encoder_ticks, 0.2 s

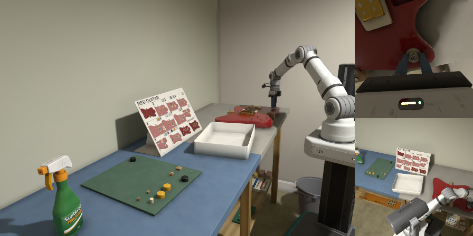R joints 128 46 75 0 59 138, -341 -513 65, 0 0 -100, -100 -8 0, 28. Torso joints 513. Base. Camera 1425 275 501, -66 -70 -26, -71 70 -5
3504,2571,2899,2048,2725,3615,28,513,0,0,2048

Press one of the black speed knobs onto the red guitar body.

3493,2544,2894,2048,2757,3570,28,514,0,0,2048
